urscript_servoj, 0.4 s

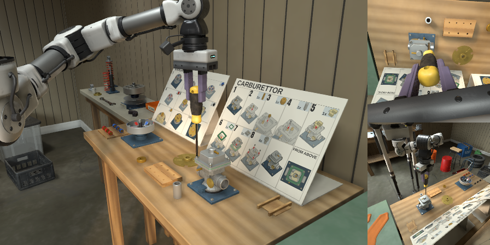R joints -58 106 73 103 71 102 109, 706 32 279, 1 0 -100, -38 93 0, 31. Torso joints 646. Base. Camera 341 -644 462, 41 85 -32, 90 -44 -3
servoj([-1.0158, 1.8507, 1.2820, 1.7905, 1.2314, 1.7745, 1.9023])
rq_move(183)
set_torso([0.646])
set_base([0.000, 0.000, 0.0000])

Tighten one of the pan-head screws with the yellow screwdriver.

servoj([-1.0015, 1.8101, 1.2519, 1.7987, 1.2681, 1.8126, 2.7558])
rq_move(205)
